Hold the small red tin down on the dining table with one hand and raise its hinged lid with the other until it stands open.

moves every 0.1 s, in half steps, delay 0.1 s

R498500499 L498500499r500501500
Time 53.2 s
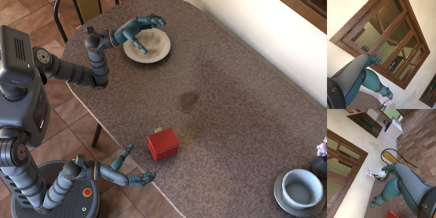C558 R491825406581498559559513420096t515488623i521606624m504606625r487607622l472604602e403880392 L500779500584492446454542422096t515512623i521394624m504394625r487393622l472396602e444861513

R501502502498500501500 L498508501502502501500t500494501i500506501m500506500r500506500l500504502
R507506506497500505500 L496522501504504499500t500489501i500511501m500512500r500512500l500509504
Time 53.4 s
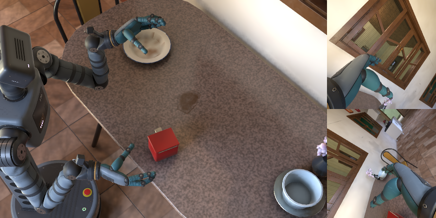C558 R491825406581498559559513420096t515488623i521606624m504606625r487607622l472604602e403880392 L500780500584492446453542422096t515512623i521395624m504394625r487394622l472396602e444861513

R513516514491500510500 L496546501508506500500t500489501i500512501m500512500r500512500
R521526522485500517500 L496574501514510502500t500488500i500512500m500512500r500512500
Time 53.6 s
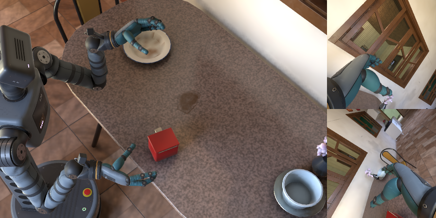C558 R492826407581502559559513420096t515488623i521606624m504606625r487607622l472604602e404880392 L499783500583493444452543424085t515504624i521404626m504403625r488402622l472402605e442863514

R526532527484500523500 L496592501516512500500t500494500i500502500m500502500r500506500l501505503
R525534531483502525500 L496598499519514499500t500490500i500504500m500502500r500505500l501507503
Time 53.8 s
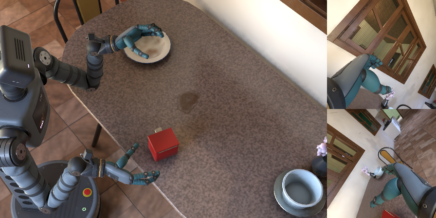C558 R495830410580511559558512419096t515488623i521606624m504606625r487607622l472604602e407879392 L499793500580498441449548429072t515497624i521411626m504409625r488409622l472405606e434869517

R518538534482502522500 L497598497520516501500t500497500i500502500m500503500l500508502
R512540534482500522500 L499600498520516501500t500496500i500504500m500505500r500504500l500505501e397516562
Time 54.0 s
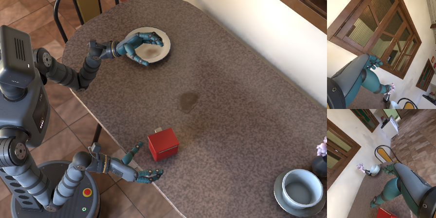C558 R498834413579522557556512418096t515488623i521606624m504606625r487607622l472604602e411878393 L499804500577502436445553435068t515493624i521411626m504409625r488412622l473410609e422876522

R507542537483500525500e528486497 L500600494522516502500i500504500m500505500e406498569
R503544538483502525500e528482489 L500600492525516500500t500495500i500502500m500501500e421480573
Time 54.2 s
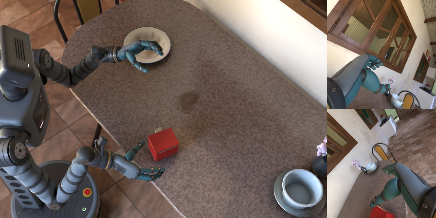C558 R499839417576533555555511417096t515488623i521606624m504606625r487607622l472604602e414877395 L499815499573508432441557443064t515492624i521413626m504412625r488414622l472413609e411878528

R494548538481504524500e522488502 L503598488525518500500t501483499i500508500m500504500
R485552542481504524500e517494513 L504598485524520502500t500497500i500501500m500502500
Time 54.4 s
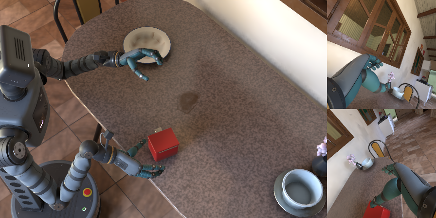C558 R499845422574544552553511416096t515488623i521606624m504606625r487607622l472604602e417875393 L499827498568515429437562453059t515489624i521415626m504414625r488415622l472413609e402876536

R475556547484504523500e515494506 L505594481527520501500t499505500
R469558548484504521500e507498512 L506592479529520501500t499510500
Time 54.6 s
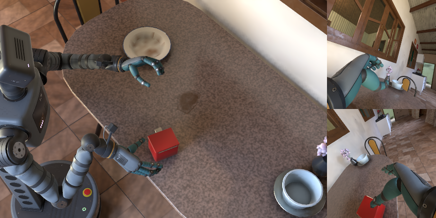C558 R497851427570554547550510414096t515488623i521606624m504606625r487607622l472604602e418874395 L500838496563522425434566464051t516483624i521418626m504416625r488415622l472413609e397871545

R463558546485506517500e496510524 L507586475529522501500
R457560547489506512500e484516529 L509578471529522501500
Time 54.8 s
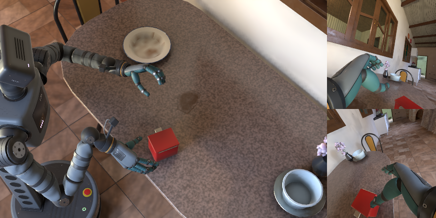C558 R494858432567561542548508413096t515488623i521606624m504606625r487607622l472604602e419874396 L500849494556531423431569477058t515490624i521416626m504416625r488415622l472413609e398864552

R455562544492506506500 L512570470529520501500
R458564541494508500500 L510564468529520501500
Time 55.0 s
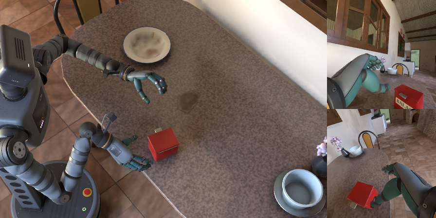C558 R489865437566565538545506411096t515488623i521606624m504606625r487607622l472604602e418876399 L502858491550539423429570490060t515491624i521416626m504416625r488415622l472413609e402857557

R470562538496508493500 L511554466526520503500
R486556531500506485500 L510544468524518502500
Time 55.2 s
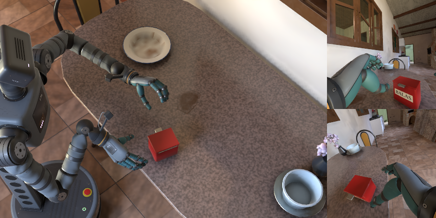C558 R485872441567566534542503409096t515488623i521606624m504606625r487607622l472604602e413879402 L503865487544548424429570503060t515491624i521416626m504416625r488415622l472413609e408852559

R497544520502504486500e479508501 L507532475518514501500
R503526511501504490500e492502498 L503518482512510501500
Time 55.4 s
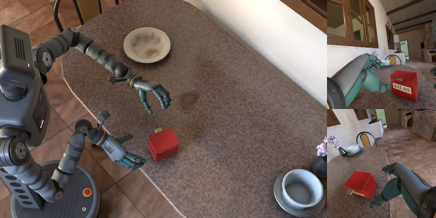C558 R484878445572562532540501409096t515488623i521606624m504606625r487607622l472604602e409881403 L504870485539554426429569513060t515491624i521416626m504416625r488415622l472413609e414849559

R503510503502502494500 L501508490
R500502500
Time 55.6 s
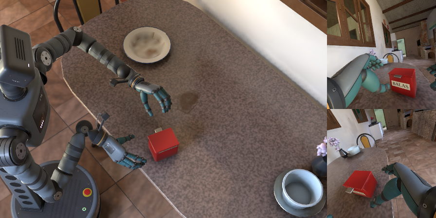C558 R485880446574559531539500408096t515488623i521606624m504606625r487607622l472604602e408881403 L505871483537557426429568518060t515491624i521416626m504416625r488415622l472413609e417847559

L495500497502500501500
hold
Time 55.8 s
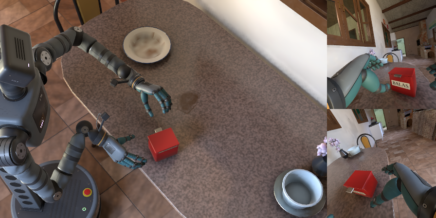C558 R485880446575559532539500408096t515488623i521606624m504606625r487607622l472604602e407881403 L505872483536557426429568518060t515491624i521416626m504416625r488415622l472413609e418846558

hold
L499498498
hold
R497498497
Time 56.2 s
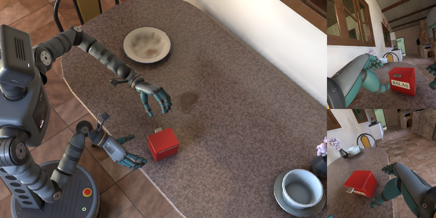C558 R485880446574559532539500408096t515488623i521606624m504606625r487607622l472604602e407881402 L505872483536558427429568518060t515491624i521416626m504416625r488415622l472413609e418846559

hold
hold
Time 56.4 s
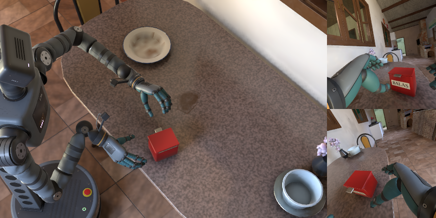C558 R485880445574559532539500408096t515488623i521606624m504606625r487607622l472604602e407881402 L505872483536558427429568518060t515491624i521416626m504416625r488415622l472413609e418846559

R501500498
R506506500 L497500495
R515512504 L500502494
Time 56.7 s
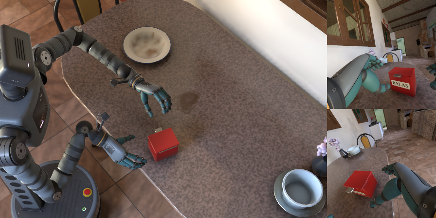C558 R485880445574559532539500408096t515488623i521606624m504606625r487607622l472604602e407881402 L505872483536558427429568518060t515491624i521416626m504416625r488415622l472413609e418846559

R527520509 L501504490502502499500
R536524511 L502504486504504499500
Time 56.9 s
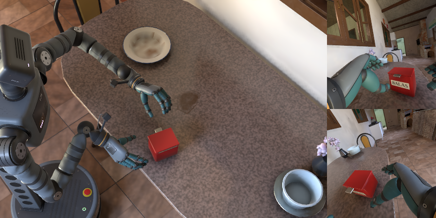C558 R487882446574559532539500408096t515488623i521606624m504606625r487607622l472604602e408881403 L505872483536558427429568518060t515491624i521416626m504416625r488415622l472413609e418847558

R540522512500498500500 L505506483506504500500
R540520514 L506510479508504500500
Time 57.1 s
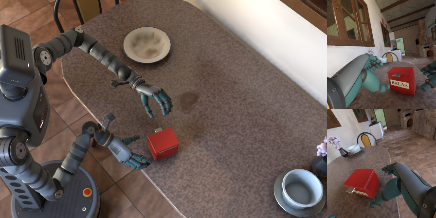C558 R491885447574559532539500408096t515488623i521606624m504606625r487607622l472604602e409881404 L505873481535559427430568521060t515491624i521416626m504416625r488415622l472413609e420847558

R535518515 L507510475508506500500
R531512514e525490515 L507508473510506501500
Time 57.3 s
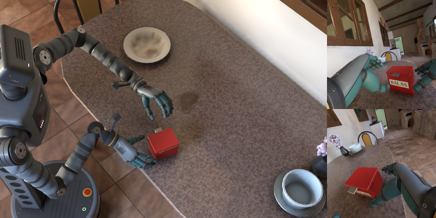C558 R496887449574559532540500408096t515488623i521606624m504606625r487607622l472604602e411880406 L506874479534561428430567524060t515491624i521416626m504416625r488415622l472413609e422846557

R523506508 L508506471510506501500
R512502503t500502501i500498501m500497500r500497500l500498501 L508506469508506500500
